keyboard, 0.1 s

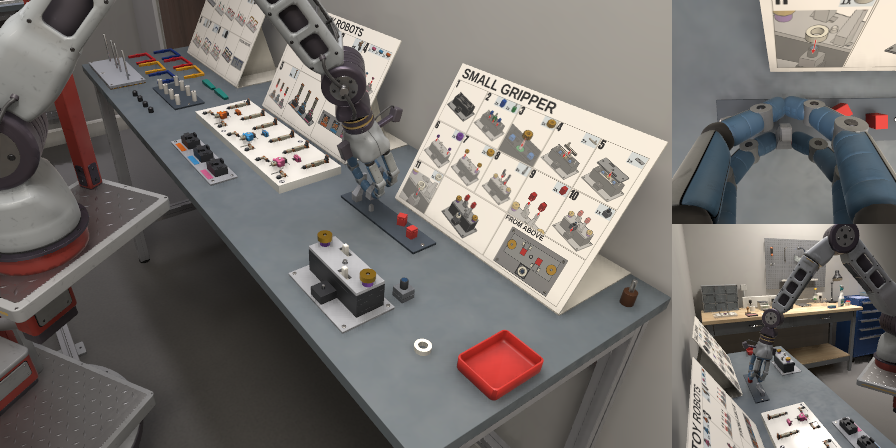R 82 553 948, 28 94 19, 56 0 -83, 0, tips 18 -4 146, 18 6 146, -18 12 146, -18 -14 146. Camera 619, 0 56 83, 100 0 0

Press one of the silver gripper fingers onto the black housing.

> a6 r6 s20
